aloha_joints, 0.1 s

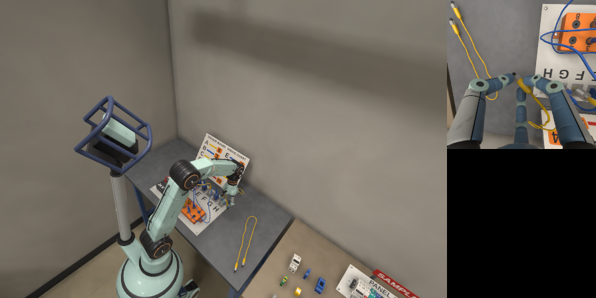R joints 7 15 98 -6 72 -67, 404 -73 160, -24 -8 -97, 43 88 -18, 18, tips 0 -23 147, 11 5 146, -14 8 147. Torso joints 262. Base. Camera -209 -497 1191, 60 48 -64, 67 -74 7
[0.113, 0.254, 1.713, -0.098, 1.262, -1.176, 0.13, 0.000, -0.023, 0.147, 0.011, 0.005, 0.146, -0.014, 0.008, 0.147, 0.262, 0.000, 0.000, 0.000]

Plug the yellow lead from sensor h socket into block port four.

[0.146, 0.150, 1.861, 0.136, 1.151, -1.434, 0.02, 0.000, -0.023, 0.147, 0.003, 0.004, 0.142, -0.005, 0.006, 0.143, 0.262, 0.000, 0.000, 0.000]
